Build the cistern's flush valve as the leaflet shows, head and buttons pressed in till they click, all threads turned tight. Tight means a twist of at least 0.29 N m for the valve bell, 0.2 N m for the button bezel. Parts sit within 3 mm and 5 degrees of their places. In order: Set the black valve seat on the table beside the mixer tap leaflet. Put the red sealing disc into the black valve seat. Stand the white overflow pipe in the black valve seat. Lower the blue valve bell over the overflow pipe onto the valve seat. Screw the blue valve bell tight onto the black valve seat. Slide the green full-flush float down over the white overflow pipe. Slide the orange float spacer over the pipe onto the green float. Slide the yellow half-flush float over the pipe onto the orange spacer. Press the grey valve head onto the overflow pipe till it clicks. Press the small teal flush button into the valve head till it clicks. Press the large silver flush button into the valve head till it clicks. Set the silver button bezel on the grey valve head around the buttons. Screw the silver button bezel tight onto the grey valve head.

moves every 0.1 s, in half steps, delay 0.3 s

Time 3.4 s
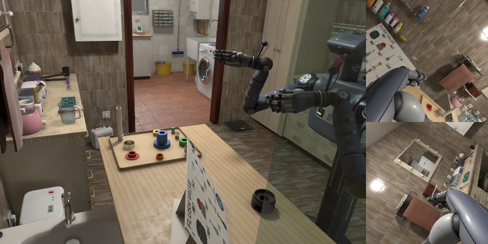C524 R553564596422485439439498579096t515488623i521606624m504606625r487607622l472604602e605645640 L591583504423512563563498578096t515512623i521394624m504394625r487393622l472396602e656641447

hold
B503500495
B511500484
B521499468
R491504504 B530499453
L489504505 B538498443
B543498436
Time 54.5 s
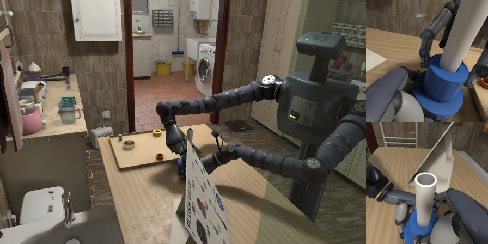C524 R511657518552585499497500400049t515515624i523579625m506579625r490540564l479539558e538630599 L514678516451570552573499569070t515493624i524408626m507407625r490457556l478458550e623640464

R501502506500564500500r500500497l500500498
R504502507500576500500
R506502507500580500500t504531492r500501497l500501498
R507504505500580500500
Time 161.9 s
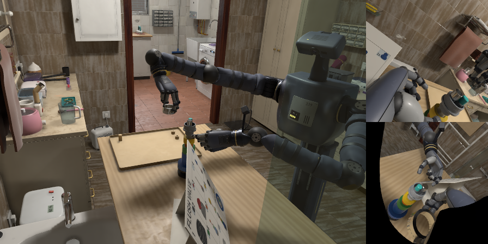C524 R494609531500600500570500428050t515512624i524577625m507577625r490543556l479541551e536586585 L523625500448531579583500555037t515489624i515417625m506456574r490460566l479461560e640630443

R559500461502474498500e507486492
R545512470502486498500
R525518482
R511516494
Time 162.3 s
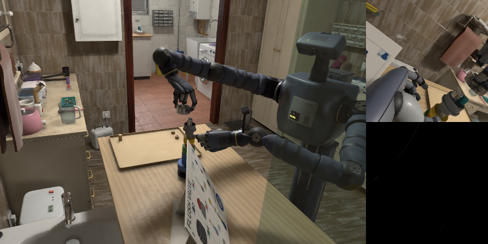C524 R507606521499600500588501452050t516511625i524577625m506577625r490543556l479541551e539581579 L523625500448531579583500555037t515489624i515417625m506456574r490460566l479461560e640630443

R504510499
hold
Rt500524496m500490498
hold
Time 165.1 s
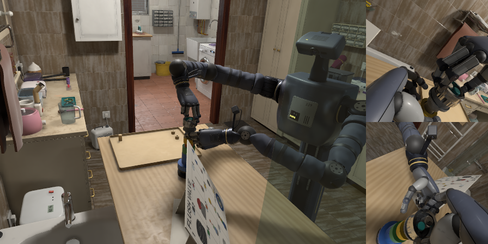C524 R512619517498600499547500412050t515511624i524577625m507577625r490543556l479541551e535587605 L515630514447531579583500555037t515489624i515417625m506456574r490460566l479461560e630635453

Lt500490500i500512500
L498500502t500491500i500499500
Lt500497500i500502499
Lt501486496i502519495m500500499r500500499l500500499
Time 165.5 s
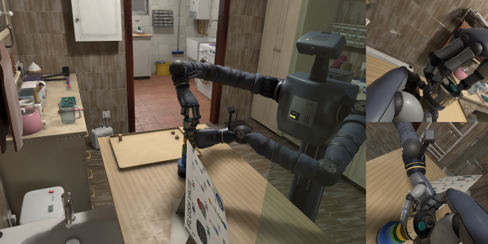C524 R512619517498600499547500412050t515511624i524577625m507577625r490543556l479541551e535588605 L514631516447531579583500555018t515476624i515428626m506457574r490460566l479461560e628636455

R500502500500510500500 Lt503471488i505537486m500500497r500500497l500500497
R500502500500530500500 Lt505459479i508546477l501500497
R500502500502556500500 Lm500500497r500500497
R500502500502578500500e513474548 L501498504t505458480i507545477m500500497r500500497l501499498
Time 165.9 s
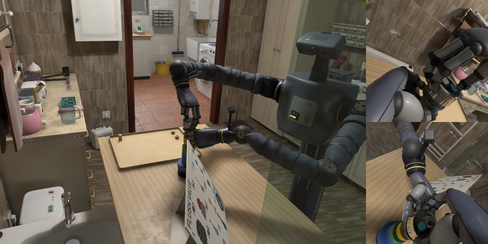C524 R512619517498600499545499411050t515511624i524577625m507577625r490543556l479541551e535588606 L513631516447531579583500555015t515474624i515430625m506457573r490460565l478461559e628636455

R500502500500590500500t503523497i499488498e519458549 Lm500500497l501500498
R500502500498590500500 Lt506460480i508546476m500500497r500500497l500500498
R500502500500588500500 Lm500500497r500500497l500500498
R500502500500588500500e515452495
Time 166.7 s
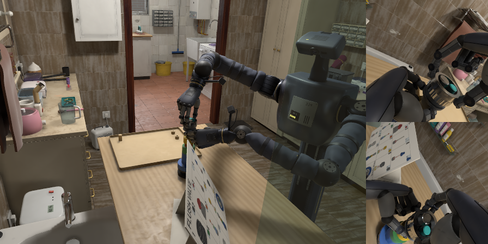C524 R512619518499600500438500422050t514511624i524577625m507577625r490543556l479541551e540575617 L514631517447531579583500555014t515472623i515429625m506456566r490460559l479460554e628636455

R502502498502610500500
R503502497502608500500e518472394
R504502499502608500500e525476390 Lr500499499l500500499
R504502499502600500500t503514499i499492499m500493499
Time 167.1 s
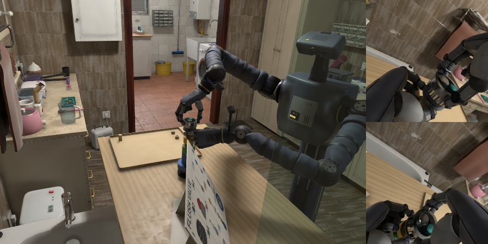C524 R512619518500600501401500489050t514512624i524577625m507577625r490543556l479541551e542566604 L514631517447531579583500555014t515472623i515429625m506456563r490459557l478459552e629636455

R503502497502576500500t500502500i500498500m500499500
R503502497502550498500t499499500i500501500m500501500
R504500499502524498500t499497500i500502500m500502500
R504500499502498498500t500496500i500503500m500503500
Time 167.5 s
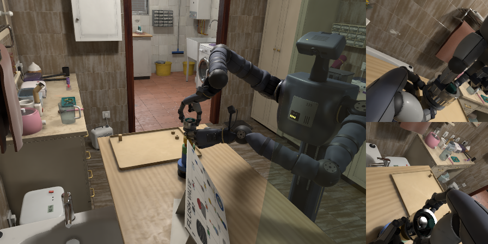C524 R512619518500600501424499565052t515511624i524578625m507578626r490543556l479541551e547562580 L514631516447531579583500555014t515472623i515429625m506455563r490458556l478459551e628636455

R504500499500472498500t501494500i499506500m500506500r500499501l500499501e500488520
R502498500500448498500t501497500i499506500m500507500r500499502l501497503
R500498500500420498500i500505500r500498506l500498505
R500500500500400500500t500501500i500502500m500502500r500499504e484500594
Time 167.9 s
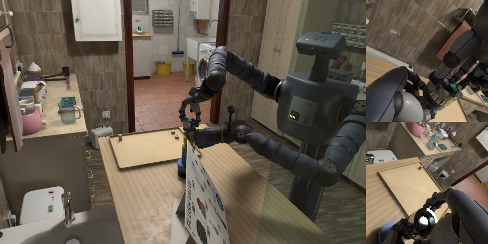C524 R512619518501600501425500566061t514507624i524583625m507583626r490543556l479541551e547562579 L514631517447531579583500555014t515472623i515429625m506455563r490458556l478459551e628636455

R500500502500392500500i501500500m500499500r500499506
R500498502500392500500i500499500r500499505l500501503e483526602
R500500500498392498500
R500500500498394498500l500500502e488546585
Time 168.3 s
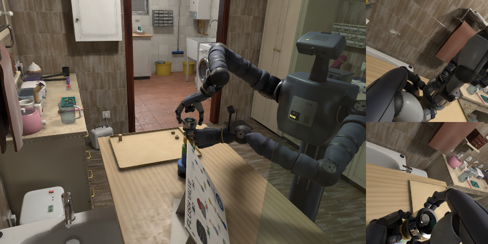C524 R512619517500600502400500500066t515506624i524588625m507588626r490541562l478539556e544562597 L514631517447531579583500555014t515471623i515429625m506455563r490458556l478459551e628636455

R498500502500400500500l500500501
R498498500498408500500l500500501
R500500500498412498500l501500501
R500500500500412498500
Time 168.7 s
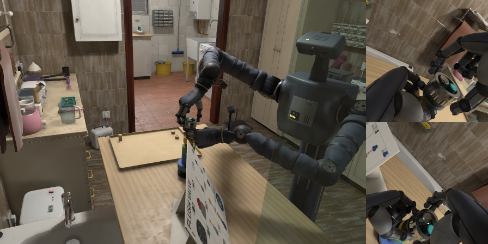C524 R512619518499600502424501435065t515507624i524587625m507587626r491540566l478540558e541569612 L513631517447531579583500555014t515472623i515429625m506455563r490458556l478459551e628636455

R498500498500410500500e475572481
R498500498500404500500e475578460
R498504502500408498500t500507500i500493500m500493500
R500500500500426498500t500512500i500488500m500488500
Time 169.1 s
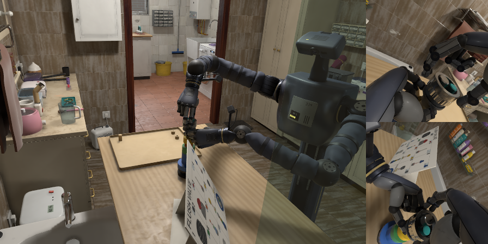C524 R512618517498600501491500400065t515507624i524587625m507587626r491540566l479540559e537584615 L514631517447531579583500555014t515472623i515429625m506455563r490458556l478459551e628636455

R502498500500452500500t500506500i500488500m500488500
R502500500500478500500t500501500i500501500m500501499
R500500500500494500500t500509499i500501499m500499498r500500499l500500499
R500500500t500519498i499498499m500496498r500500497l500500497
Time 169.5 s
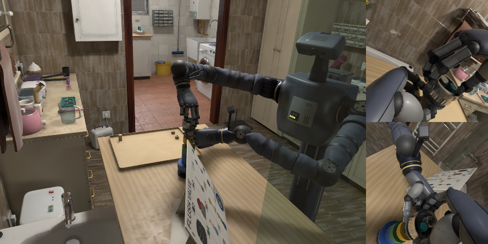C524 R512619517498600499545500411053t516511625i524578626m507579626r491540566l479540559e534591605 L513631516447531579583500555014t515471623i515428625m506455563r490458556l478459551e628636455

Rt500522497i499492499m499492498
R502500498500508500500r500500497
R502500498500528500500t500523497i499489499m500488498r500500497l501500498
R500500500500550500500l501501498
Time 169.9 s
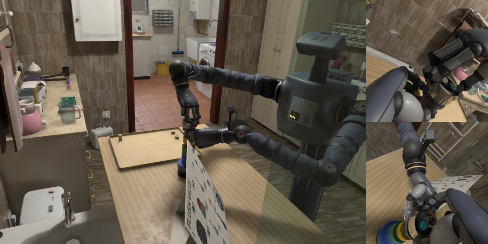C524 R512619518499600499548500412051t517513624i523579625m506580625r491540563l479540557e534591604 L514631516447531579583500556014t515471623i515428625m506455563r490458556l478459551e628637455

R500500502500576500500t501523496r499500497l500501498e510480553 Lt505462481i509548476r500499500
R500500500500592500500r499500497l500500498
R500500500500594500500
R500500500500592500500r500501498l500501498
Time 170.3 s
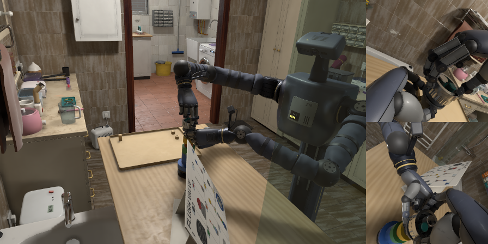C524 R512619517498600500512500401051t515513625i524578625m507579625r490540560l479540554e535589612 L513631517447531579583500555014t515471623i515428625m506455563r490457556l478459551e628636455

R500502500500592500500e510460498
R502502500500594500500
R502502500500598500500t502523496m499488497r500501499l500501499
R500502498500604500500
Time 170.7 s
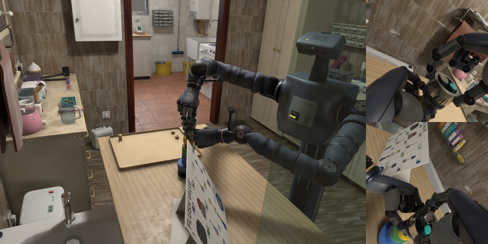C524 R512619518499600501444500417050t515513624i524578625m507579625r490541558l478541552e538582616 L514631517447531579583500555014t515471623i515428625m506455563r490457556l478459551e628636455

R500502498502608500500e504462415
R502502500502610500500t503522496r500501499
R502502500502610500500e513474399
R504502499502608498500e526462396
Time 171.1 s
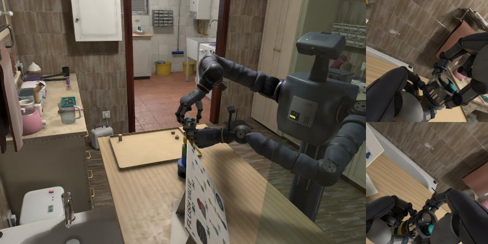C524 R512619518499600501402500480050t515513624i524578625m506580625r490541557l478542551e538574603 L514631517448531579583500555014t515471623i515428625m506455563r490457556l478459551e628636455

R504502499502596498500t501512499i499494500m500493499e539452406
R504502499502574498500t499501500i500499500m500499500e535464427
R504500501502548498500t499498500i500501500m500501500
R504500501t499497500i500502500m500502500
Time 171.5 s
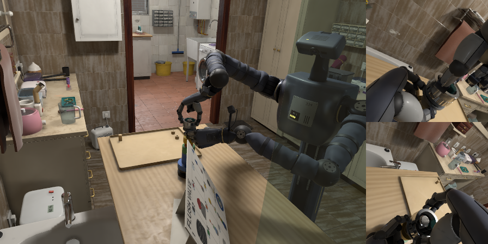C524 R512619518500600501417499556051t517514624i524579625m506580625r490542556l478542551e544566583 L514631517447531579583500555014t515471623i515428625m506455563r490457556l478459551e628636455

R502500500500496498500t499497500i500503500m500503500
R504498499500472498500t499494500i500506500m500506500r500499502l500499501
R502498500500444498500t499496500m500506500r500499504l500498503e494488548
R500500502500416498500i500504500m500503500l501498506
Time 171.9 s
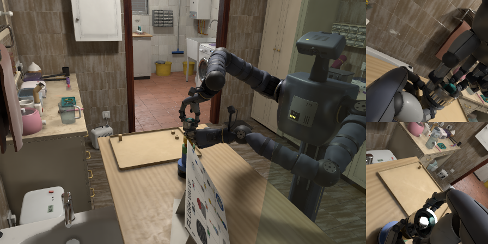C524 R512619518501600501430499572056t516511624i524582626m506582625r490542556l478542551e546564577 L514631517447531579583500555014t515471623i515428625m506455563r490457556l478459551e628636455

R500500502500400500500i500501500r500499507l500499504
R500500502500394500500m500499500r500499505
R500500500500392500500i500499500r500499504l500500502
R500500500498392498500r500500502
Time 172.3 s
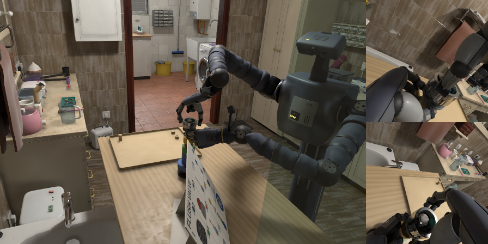C524 R512619517500600502402500519066t515507625i524588626m506588625r490541561l478540556e543563592 L514631517447531579583500555014t515471623i515428625m506455563r490457556l478459551e628636455

R500500500498394498500e491542582
R500500500498402500500l500500501
R500500500498408498500
R498500500500412498500
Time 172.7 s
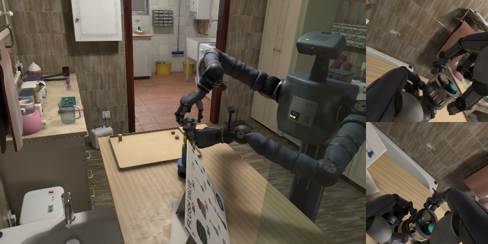C524 R512619518499600502420500441065t515506625i524587626m506587625r490540565l478540558e540572612 L513631517447531579583500555014t515471623i515428625m506455563r490457556l478459551e628636455

R498500498500414498500l501499501e483554498
R500500498500410498500e479568478
R498500500500402498500e478574456
R498500500498408498500t500507500i500493500m500492500
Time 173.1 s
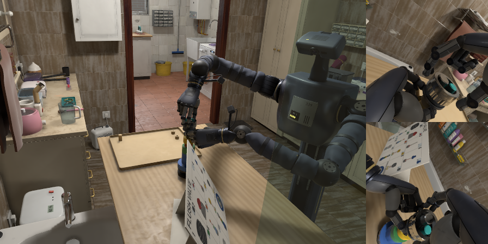C524 R512619517498600501475501403065t515506625i524587626m506587625r490540565l478540559e538582617 L514631517447531579583500555014t515471623i515428625m506455563r490457556l478459551e628636455

R500502498498430500500t500512500i500489500m500488500
R502500498500454500500i500488500m500488500
Rt500501500i500501500m500501500
R500500500500496500500t499509499i499501499m500499498r500500499l500500499
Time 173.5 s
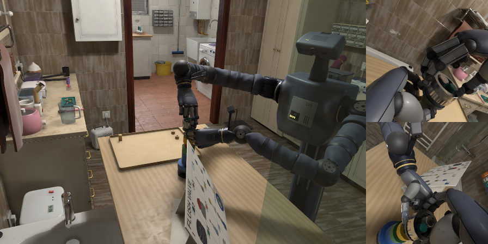C524 R512619517498600499539499408055t516510625i524581626m506580625r490540566l479539559e534593606 L513631517447531579583500555014t515471623i515428625m506455563r490457556l478459551e628636455

Rt500518498i499497499m500496498r500500497l500500497
Rt500521497i499492499m500492498l501500497
R502500498500510500500r500500497
R502500498500528500500t500523496i499489499m500488498r500500497l501501498
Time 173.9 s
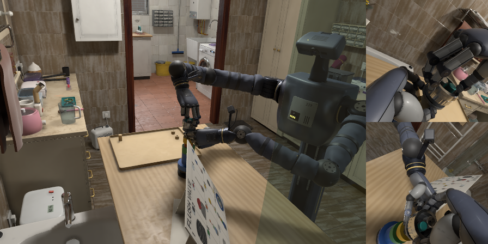C524 R512619518499600499548499412052t516512625i524579625m506580625r490540565l479539558e534593604 L513631517447531579583500556014t515471623i514428625m506455563r490457556l478459551e628636455

R502500500500552502500l500500498
R500500502500578502500r500500497l500500498
R500500502500594500500t502523496r500500497l500500498
R500500500500596500500e512468536
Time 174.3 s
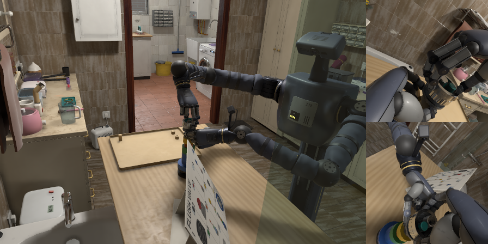C524 R512619517498600500527500404050t515513624i524578625m506579625r491540561l479540555e534593609 L514631516447531579583500555014t515471623i514428625m506455563r490457556l478459551e628636455

R500502498500596500500r499501498l500501498
R500502498500596500500
R500502500500598500500
R500502500500602500500m500488497r500501499l500501499e501462451
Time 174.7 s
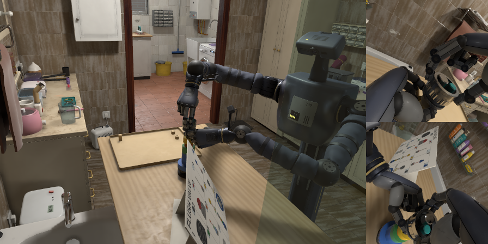C524 R512619518498600501465500406050t515513624i524578625m506579625r491540558l479540553e536589616 L514631517447531579583500555014t515471623i515428625m506455563r490457556l478459551e628636455

R500502500500606500500
R502502500502610500500
R502502500502610498500t503522496r500501499l500501499e507470402
R502502500502610498500e517464400
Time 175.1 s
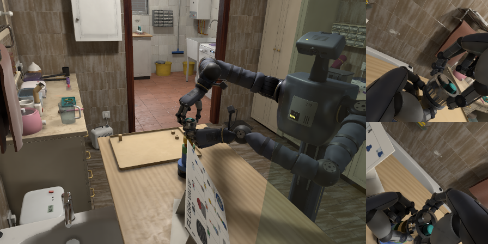C524 R512619518499600501406499465050t515513624i524578625m506579625r490541557l478541552e537580607 L514631517448531579583500555014t515471623i515428625m506455563r490457556l478459551e628636455

R504502499502608498500t503520497m499488498e531448399
R506502499502590500500t500509499i499495499m500495499e537448414
R506502499502566500500t499500500i499500500m500501500r500499501l500499501e533462435
R504500499501540496500t499498500i500501500m500502500e524476460
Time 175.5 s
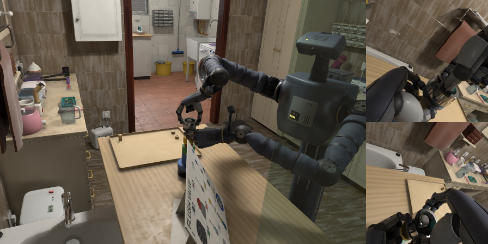C524 R512619518500600501411500546050t516514624i524579625m506580625r490542556l478542551e541571586 L514631517447531579583500555014t515471623i515428625m506455563r490457556l478459551e628636455

R502498502t499497500i500502500m500502500
R502498502500488498500t499496500i500503500m500503500e504486507
R502500500500464498500t499495500i500506500m500505500r500500502l501500501
R502500500500436498500i500505500r500501504l500500501
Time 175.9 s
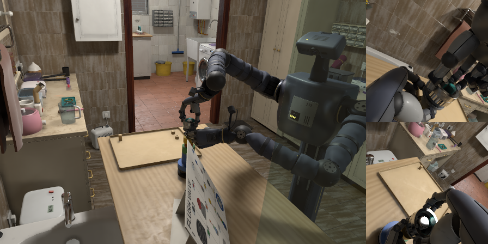C524 R512619518501600501431499572055t516512624i524582625m506582625r490541557l478541552e546565577 L514631517447531579583500555014t515471623i515428625m506455563r490457556l478459551e628636455

R500500500500410500500m500502500r500500505l501498505
R500498502500396500500i500501500l500499503
R500500502500392500500i500499500
R500500500500392500500r500500502l500500502
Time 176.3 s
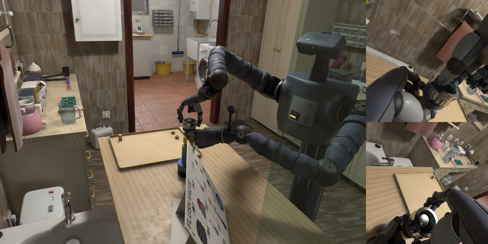C524 R512619517501600502409500542064t515507624i524587625m506587625r490541560l478541553e545563584 L514631517447531579583500555014t515471623i515428625m506455563r490457556l478459551e628636455

R500500500500392498500e491538588
R500500500500396498500r500500502
R500498500498404498500r500500502l500500502
R498500500498410498500
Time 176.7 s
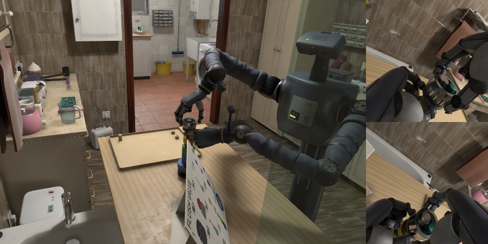C524 R512619517499600502412500452065t515507624i524587625m506587625r490541563l478540557e540571609 L514631517447531579583500555014t515471623i515428625m506455563r490457556l478459551e628636455

R498502500498412498500
R500500498498414498500r500499501l501500501e485552497
R500500498500408500500e477572470
R500502500500402500500t500502500i500498500m500498500e475572444
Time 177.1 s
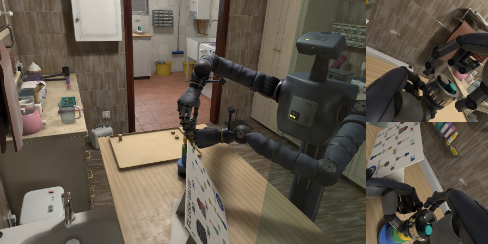C524 R512619518498600501457500410065t515507624i524587625m506587625r490541565l478540559e539578617 L514631517447531579583500555014t515471623i515428625m506455563r490457556l478459551e628636455

R498504500500414498500t500510500i500490500m500490500
R500500500500436498500t500512500i500488500m500488500
R502498500500462500500t500501500i500493500m500492500 Lt504462482
Rt500504500i499502500m500501500r500500499
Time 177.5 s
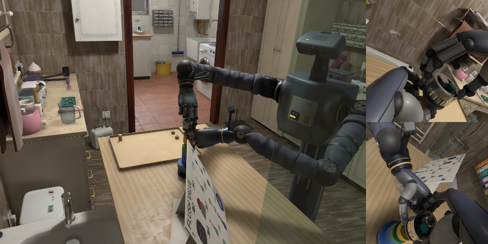C524 R512619517498600499532500405060t515509624i524584625m506584625r490540566l479539559e534593608 L513631517447531579583500555014t515471623i515428625m506455563r490457556l478459551e628636455

Rt500514499i499499500m500498499r500500497l500500498
Rt500523497i499494499m500495498
Rm500493498r500500497l501500497
R502500498500514500500t499523496i499488498m500488497r500500497
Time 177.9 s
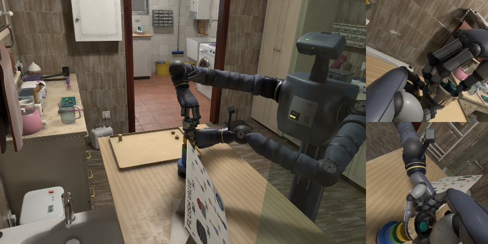C524 R512619518498600499548500412053t516511625i523579626m506580626r490540565l479540559e534594604 L513631517447531579583500556014t515471623i514428625m506455563r490457556l478459551e628636455

R502500498500536500500l501500498
R500500500500562500500r500500497l500500498
R500500500500584500500t501523496l500500498e510480555
R500500500500594500500t502523496r500500497l500500498
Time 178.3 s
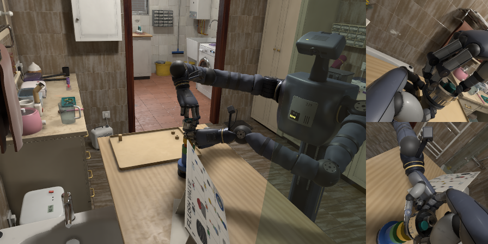C524 R512619517498600499536500407050t515513625i524578625m507579625r491540562l479540556e534594607 L514631516447531579583500555014t515471623i514428625m506455563r490457556l478459551e628636455

R500500500500596500500
R500500498500596500500r499501498l500501498
R500500498498596500500
R500500500500600500500e503462467
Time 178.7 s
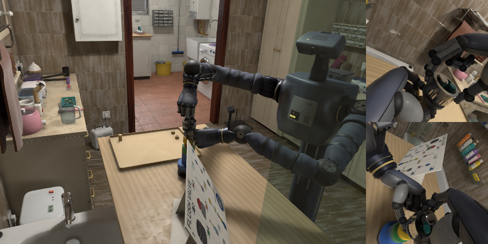C524 R512619518498600501469501405050t515513625i524578625m507579625r491540559l479540553e536589616 L514631517447531579583500555014t515471623i514428625m506455563r490457556l478459551e628636455

R500500500500604500500t503523496r500501499l500501499
R502500498500608500500
R502500498502610500500e505466409
R502502500502610500500r500502499e511464401
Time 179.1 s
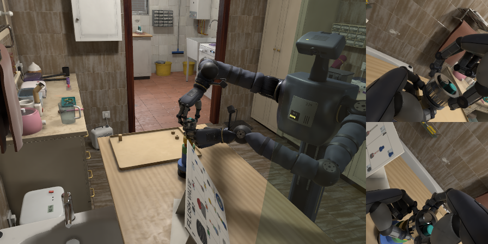C524 R512619518499600501412500453050t515514625i524578625m507580625r490541557l478541552e537582610 L514631517448531579583500555014t514471623i515428625m506455563r490457556l478459551e628636455

R504502499502608500500e523452401
R504502499502604498500t502517497i499492499m499491498r500501500e538436402
R504500501502584498500t500506500i500497500m500497500r500499500e540446420
R504500501502558498500t499499500i500501500m500501500e532464442
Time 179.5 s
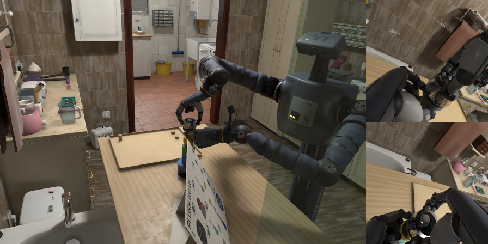C524 R512620518500600501406499533050t515514625i524579625m507580625r490542556l478542551e539573590 L514631517448531579583500555014t514471623i515429625m506455563r490457556l478459551e628636455

R502500500502530498500t499497500i500501500m500502500r500499500
R502498500502508498500t499496500i499502500m500502500e512486487
R502498502500484498500t500496500i499503500m500503500
R502498500500460498500t500495500i500506500m500505500r500498503l500499501
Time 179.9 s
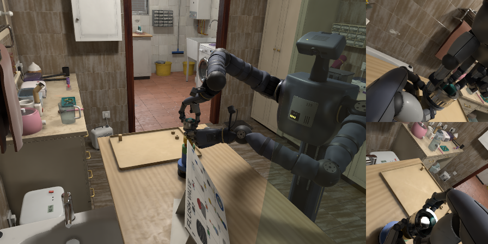C524 R512619517500600501430499572054t515512625i524581625m507582625r490541556l478542551e546565577 L514631517447531579583500555014t514471623i515429625m506455563r490457556l478459551e628636455

R500500500500432498500i500506500m500504500r500499506l501498506
R500500500500408498500t500498500i500503500m500501500
R500500502500398500500r500500504l500499502
R500500502500396500500i500499500l500500502
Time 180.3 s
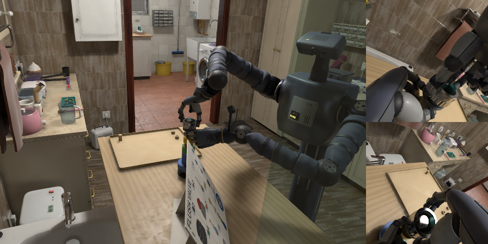C524 R512619517501600502412500548064t515507625i524587625m507587625r490540559l478540553e545563584 L514631517447531579583500555014t514471623i515428625m506455563r490457556l478459551e628636455

R500500500500396500500r500500502e488530595
R500500500498396498500r500500502
R500500500498400498500l500500502
R498500500498404500500r500500502e491544553
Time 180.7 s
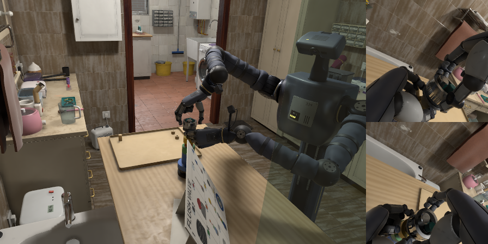C524 R512620517499600503404500471065t515507625i524587625m507586625r491540563l479539557e541567605 L514631517447531579583500555014t514471623i515428625m506455563r490457556l478459551e628636455

R498500500500408500500
R500500500500410498500
R498500498498422498500t500507500i500492500m500492500
R498500498498440498500t500511500i500488500m500488500
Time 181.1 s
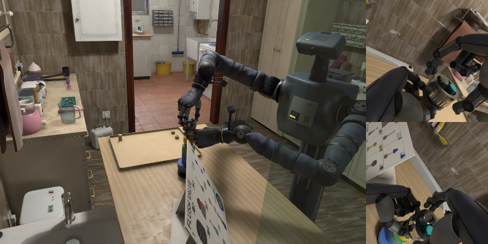C524 R512619518498600502450500414065t515507625i524587625m507586625r491540566l478539559e539577617 L514631517447531579583500555014t514471623i515428625m506455563r490457556l478459551e628636455

R500500500500462498500t500511500i500488500m500488500
R500500500500482498500t500501500i500502500m500501500
Rt500509499i500501500m500499499r500501498l500500499
R500502500500500500500t500518497i499497499m500495497r500500497l501500497
